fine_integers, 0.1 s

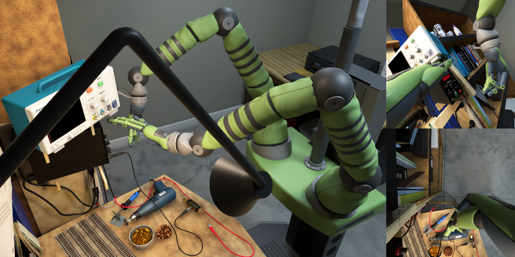R 645 -294 1112, 44 71 -55, -25 -49 -84, 0, tips 17 33 146, 15 53 144, 6 32 79. L 657 -163 1177, 46 -49 -74, -51 54 -67, 31, tips 63 -122 85, 27 -162 112, 4 -174 119. Camera 871 675 1848, -37 -73 -57, -89 45 0
64518,-29440,111177,-21001,5526,-3438,0,1680,3278,14599,1521,5257,14399,640,3171,7903,65675,-16279,117656,-9927,25184,-9661,3145,6297,-12157,8512,2716,-16240,11205,444,-17366,11872

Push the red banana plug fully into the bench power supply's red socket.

63211,-30750,109108,-20119,7318,-2579,0,1487,2710,14589,1504,5525,14400,647,3262,8042,64912,-15489,117466,-9931,25220,-9630,3199,6276,-12167,8510,2718,-16253,11190,449,-17382,11853
